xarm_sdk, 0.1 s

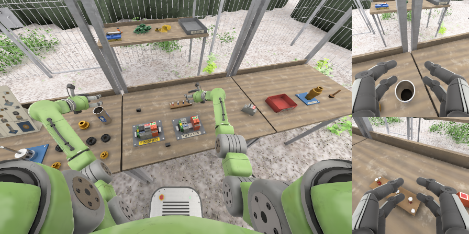R 741 -92 83, 59 57 -58, 70 -72 0, 24, tips 18 -20 147, 18 20 147, -18 20 147, -18 -20 146. L 587 467 213, 82 -6 -57, -8 -100 -1, 54, tips 18 35 147, 18 -35 146, -18 -35 146, -18 35 147. Base. Head 0 54. Camera 106 1 708, 58 0 -81, 0 -100 0
right.set_servo_cartesian([740.7, -92.5, 82.8, 179.6, -54.8, 44.6])
right.set_gripper_position(163)
right.move_thumb(18.2, -20.0, 146.6)
right.move_index(18.4, 20.2, 146.5)
right.move_middle(-18.4, 20.3, 146.8)
right.move_ring(-18.4, -20.2, 146.5)
left.set_servo_cartesian([587.0, 467.0, 212.7, -179.0, -55.0, -5.7])
left.set_gripper_position(366)
left.move_thumb(18.1, 35.3, 146.7)
left.move_index(18.4, -35.0, 146.4)
left.move_middle(-18.4, -35.3, 146.5)
left.move_ring(-18.4, 34.8, 146.8)
base.move(0.0, 0.0, 0.0)
head.move(0.0, 54.4)

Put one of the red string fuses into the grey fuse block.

right.set_servo_cartesian([740.9, -91.9, 75.9, 179.5, -54.8, 44.6])
right.set_gripper_position(167)
right.move_thumb(18.2, -20.1, 146.6)
right.move_index(18.4, 20.9, 146.8)
right.move_middle(-18.4, 20.8, 146.2)
right.move_ring(-18.4, -20.7, 146.3)
left.set_servo_cartesian([587.3, 466.9, 212.5, -179.0, -54.9, -5.7])
left.set_gripper_position(365)
left.move_thumb(18.1, 35.7, 146.9)
left.move_index(18.4, -34.7, 146.4)
left.move_middle(-18.4, -34.8, 146.4)
left.move_ring(-18.4, 35.5, 146.9)
